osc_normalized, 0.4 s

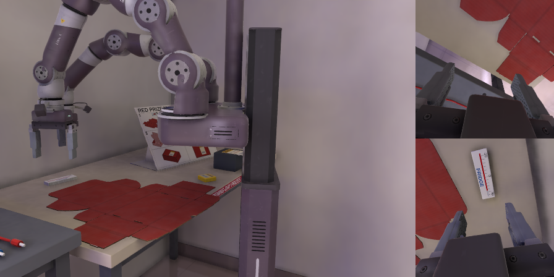R 581 -211 144, -1 0 -100, 83 -56 -1, 65. L 431 159 198, -1 1 -100, -100 0 1, 94. Base. Camera -91 1110 435, 9 -98 -18, -99 -10 2

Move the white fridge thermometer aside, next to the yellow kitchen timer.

[-0.003, 0.001, -0.240, 0.000, 0.000, 0.000, -0.38, -0.002, 0.002, -0.239, 0.000, 0.000, 0.000, -1.00, 0.000, 0.000, 0.000]
